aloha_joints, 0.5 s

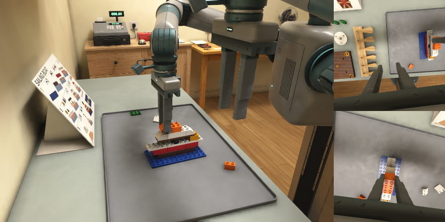R joints 108 1 -103 94 -72 77 67, 518 120 925, 0 0 -100, 37 -93 0, 31. L joints 132 69 -96 130 124 -105 87, 373 350 1092, 0 0 -100, 37 -93 0, 43. Torso joints 607. Camera 487 804 1295, 3 -91 -42, -100 -4 0
[2.312, 1.198, -1.669, 2.268, 2.165, -1.839, 1.514, 0.33, 1.893, 0.015, -1.790, 1.644, -1.260, 1.338, 1.177, 0.24, 0.607]

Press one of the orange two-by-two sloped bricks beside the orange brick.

[2.311, 1.197, -1.670, 2.268, 2.164, -1.839, 1.513, 0.33, 1.886, 0.020, -1.798, 1.664, -1.272, 1.327, 1.189, 0.16, 0.607]
